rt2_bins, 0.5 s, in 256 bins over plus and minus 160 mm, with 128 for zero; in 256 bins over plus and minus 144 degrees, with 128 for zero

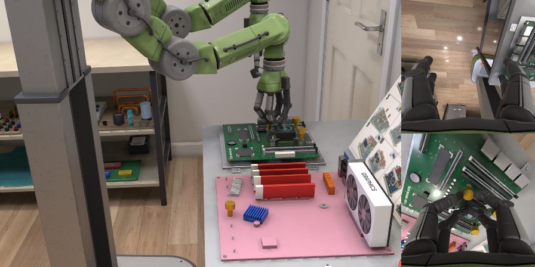R 466 74 66, 1 -2 -100, 75 66 -1, 15, tips 18 -14 145, 18 16 146, -18 4 145, -18 -5 145. L 435 356 168, 0 0 -100, 13 -99 0, 126, tips 18 74 147, 18 -74 147, -18 -74 147, -18 74 147. Base. Camera 368 -1186 588, -8 91 -41, 100 7 -4

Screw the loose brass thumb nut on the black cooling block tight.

0 123 125 128 128 128 108 255 128 129 129 128 128 128 128 128 128 128 128 129 128 128 128 128 128 128 0 128 128 128 128 128 128 128 128 128 128 128 128 128 128 128
